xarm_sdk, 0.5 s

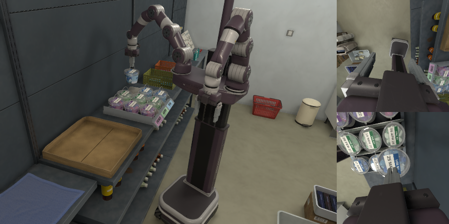R 58 -632 290, 1 1 -100, 38 -93 -1, 3. L 398 197 342, 0 0 -100, 0 -100 0, 94. Base. Camera 1334 635 905, -72 -50 -49, -61 79 9
right.set_servo_cartesian([58.1, -631.7, 290.0, -179.6, -0.6, 22.2])
right.set_gripper_position(25)
left.set_servo_cartesian([398.0, 197.2, 342.0, 180.0, 0.1, 0.0])
left.set_gripper_position(850)
base.move(0.0, 0.0, 0.0)

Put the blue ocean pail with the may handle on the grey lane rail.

right.set_servo_cartesian([17.5, -666.9, 193.5, -179.9, -0.4, 20.7])
right.set_gripper_position(0)
left.set_servo_cartesian([397.5, 197.1, 342.1, 180.0, 0.1, 0.0])
